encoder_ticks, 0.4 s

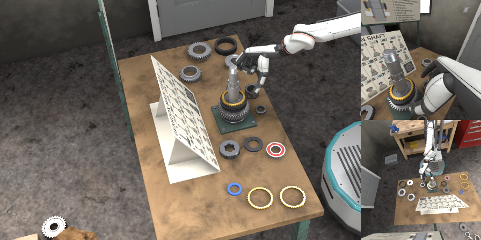R joints 8 1 102 -27 35 63, 720 -85 142, 47 31 -83, 55 -84 0, 64, tips 21 8 177, 21 124 178, 9 62 103, -14 58 90, -31 57 81. Torso joints 237. Camera 1065 1255 1510, -4 -66 -75, -98 15 -9
2139,2061,3207,1740,2445,2768,64,21,8,177,21,124,178,9,62,103,-14,58,90,-31,57,81,237

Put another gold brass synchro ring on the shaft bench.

2085,2141,3136,1688,2445,2843,64,21,9,177,21,124,178,9,62,105,-14,58,94,-30,57,83,237
